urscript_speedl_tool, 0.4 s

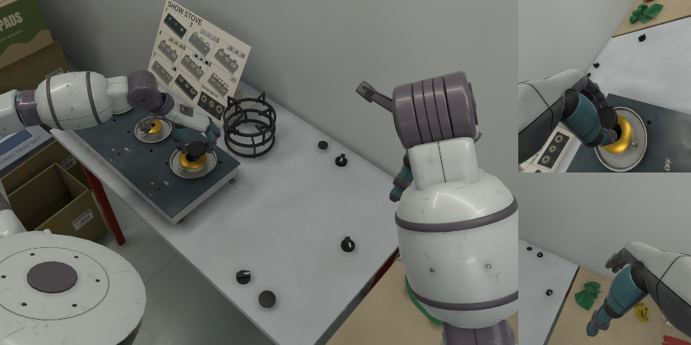R 285 600 486, 0 100 0, 77 0 63, 119, tips 21 -14 152, 30 130 154, 6 130 155. L -172 1032 918, 2 100 2, -99 3 -13, 51, tips 22 -19 153, 30 -90 155, 6 -90 155. Base. Camera 1183, 1 78 62, 100 -1 0

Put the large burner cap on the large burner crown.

speedl(in_tool([0.000, 0.000, 0.000, 0.00, 0.00, 0.00]), a=5) # right
rq_move(0) # right
set_thumb([0.000, 0.000, 0.000]) # right
set_index([0.000, 0.000, 0.000]) # right
set_middle([0.000, 0.000, 0.000]) # right
speedl(in_tool([-0.008, 0.036, 0.043, 0.00, 0.00, 0.00]), a=5) # left
rq_move(178) # left
set_thumb([0.000, 0.000, 0.000]) # left
set_index([0.000, 0.000, 0.000]) # left
set_middle([0.000, 0.000, 0.000]) # left
set_base([0.000, 0.000, 0.000])
